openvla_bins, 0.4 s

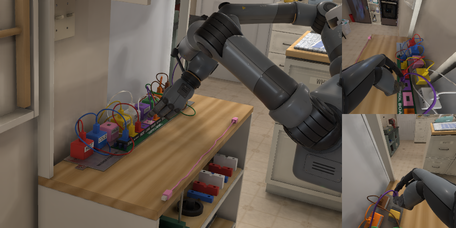R 80 -174 1822, -70 63 33, 34 -11 93, 3, tips 16 33 123, 25 59 125, 6 45 63, -14 43 57. L -52 -2 1553, -66 59 48, 16 -51 85, 3, tips 17 -33 123, 25 -60 124, 6 -45 64, -14 -43 56. Base. Camera 607, 8 -94 -34

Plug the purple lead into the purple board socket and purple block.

128 128 128 127 128 129 1 128 128 128 128 128 128 128 128 128 128 128 128 126 129 130 128 128 128 1 128 129 128 128 127 128 128 128 128 128 128 128 128 128 128
